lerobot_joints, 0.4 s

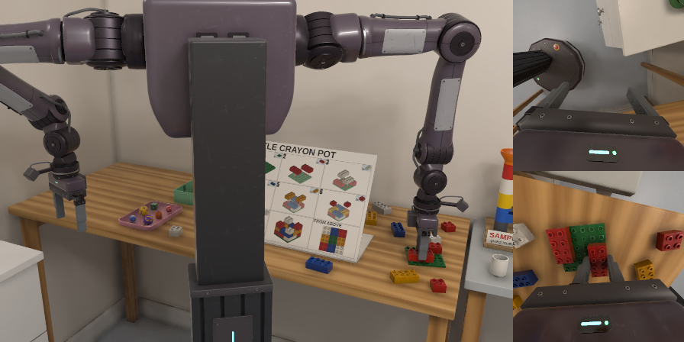R joints 51 98 -128 96 -13 -1 14, 107 -544 33, 0 0 -100, -95 32 0, 30. L joints 79 96 -122 127 -52 -23 -123, 233 366 134, 0 0 -100, 82 57 0, 110. Torso joints 867. Base. Camera -1033 104 663, 94 -16 -31, -17 -99 1
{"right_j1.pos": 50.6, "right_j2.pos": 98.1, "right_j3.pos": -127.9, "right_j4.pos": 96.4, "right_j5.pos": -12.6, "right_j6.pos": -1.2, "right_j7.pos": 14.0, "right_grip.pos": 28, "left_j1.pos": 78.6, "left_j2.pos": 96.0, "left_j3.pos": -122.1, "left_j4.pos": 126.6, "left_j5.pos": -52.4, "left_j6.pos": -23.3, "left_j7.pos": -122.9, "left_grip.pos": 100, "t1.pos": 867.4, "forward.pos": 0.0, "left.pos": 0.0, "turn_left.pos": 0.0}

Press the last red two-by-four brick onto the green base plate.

{"right_j1.pos": 50.3, "right_j2.pos": 97.2, "right_j3.pos": -128.5, "right_j4.pos": 95.5, "right_j5.pos": -11.7, "right_j6.pos": -1.0, "right_j7.pos": 14.6, "right_grip.pos": 18, "left_j1.pos": 78.6, "left_j2.pos": 96.0, "left_j3.pos": -122.1, "left_j4.pos": 126.7, "left_j5.pos": -52.5, "left_j6.pos": -23.3, "left_j7.pos": -122.8, "left_grip.pos": 100, "t1.pos": 867.2, "forward.pos": 0.0, "left.pos": 0.1, "turn_left.pos": 0.0}
